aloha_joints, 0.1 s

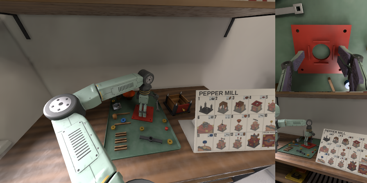R joints -55 104 82 108 75 93 44, 692 -10 37, 0 0 -100, -99 15 0, 80. Torso joints 607. Base. Camera 244 5 494, 82 5 -57, 6 -100 0
[-0.952, 1.815, 1.440, 1.887, 1.303, 1.618, 0.764, 0.66, 0.607, 0.000, 0.000, 0.000]

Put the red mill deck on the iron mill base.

[-0.951, 1.808, 1.449, 1.892, 1.312, 1.610, 0.761, 0.66, 0.607, 0.000, 0.000, 0.000]
